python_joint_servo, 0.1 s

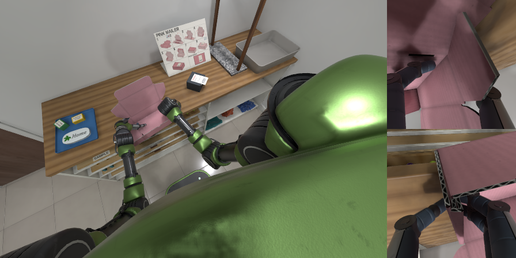R joints -16 8 98 -35 -88 -72, 600 -125 834, 44 20 -88, -11 98 17, 5, tips 0 -11 144, 12 10 143, -12 12 145. L joints -8 1 93 -25 -24 -110, 655 115 834, 61 -42 -67, 76 56 33, 46, tips 0 7 147, 12 -32 145, -12 -79 143. Torso joints 609. Base. Camera 86 -30 1593, 38 -21 -90, -48 -87 0
right.servo_j([-0.282, 0.142, 1.705, -0.604, -1.537, -1.262])
right.gripper.move(0.005)
right.move_thumb(0.000, -0.011, 0.144)
right.move_index(0.012, 0.010, 0.143)
right.move_middle(-0.012, 0.012, 0.145)
left.servo_j([-0.136, 0.015, 1.621, -0.443, -0.412, -1.912])
left.gripper.move(0.046)
left.move_thumb(0.000, 0.007, 0.147)
left.move_index(0.012, -0.032, 0.145)
left.move_middle(-0.012, -0.079, 0.143)
torso.move(0.609)
base.move(0.000, 0.000, 0.000)

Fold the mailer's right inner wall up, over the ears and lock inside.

right.servo_j([-0.313, 0.152, 1.684, -0.666, -1.547, -1.252])
right.gripper.move(0.000)
right.move_thumb(0.000, 0.008, 0.135)
right.move_index(0.012, 0.005, 0.141)
right.move_middle(-0.012, -0.005, 0.138)
left.servo_j([-0.139, 0.008, 1.605, -0.494, -0.391, -1.883])
left.gripper.move(0.031)
left.move_thumb(0.000, 0.005, 0.146)
left.move_index(0.012, -0.031, 0.148)
left.move_middle(-0.012, -0.074, 0.148)
